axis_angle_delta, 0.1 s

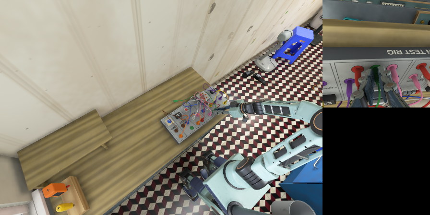R 374 -208 66, 54 22 -81, -37 93 1, 11. Base. Camera 248 396 952, 36 -30 -88, -58 -81 4

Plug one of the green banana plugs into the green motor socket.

position: -0.1 -0.1 0.1; rotation: -0.13 0.99 0.00 0.4; gripper: 2.6
base: 0.0 0.0 0.0
